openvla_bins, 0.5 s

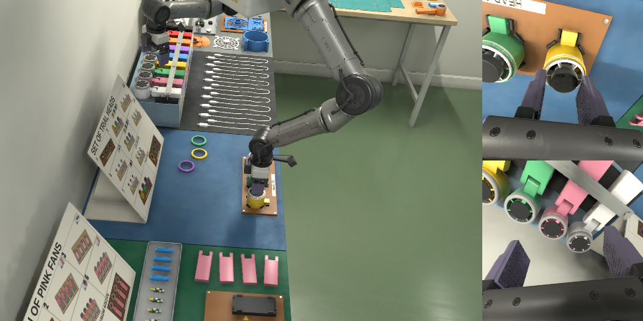R -313 -385 1881, -14 72 68, 66 58 -48, 94. L 51 79 1637, -9 76 64, -1 64 -77, 40. Base. Camera 1182, 9 -76 -64

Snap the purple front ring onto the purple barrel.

128 128 128 128 128 128 255 64 87 150 128 128 128 193 128 128 128
